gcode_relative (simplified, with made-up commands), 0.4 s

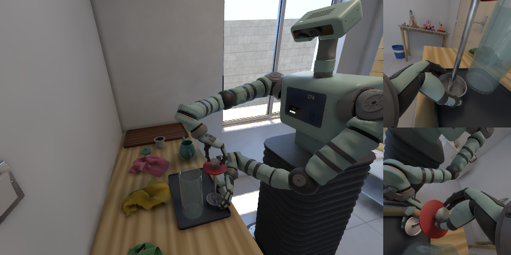R 494 47 219, 0 1 -100, -80 59 0, 38, tips 13 14 105, 18 64 105, 3 64 105. L 493 47 25, 81 9 -58, 11 -99 0, 63, tips 13 -3 105, 17 -78 105, 3 -79 105. Base. Camera 690 563 592, -20 -90 -39, -97 24 -6

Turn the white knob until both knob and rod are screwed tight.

T1 G91 G1 X0.0 Y0.0 Z0.0 A0.0 B0.0 C0.0 S25.1
T1 M100 (thumb) -0.1 7.9 0.0
T1 M100 (index) 0.0 -5.7 0.0
T1 M100 (middle) 0.0 -7.2 0.1
T2 G91 G1 X0.0 Y0.0 Z0.0 A0.0 B0.0 C0.0 S48.7
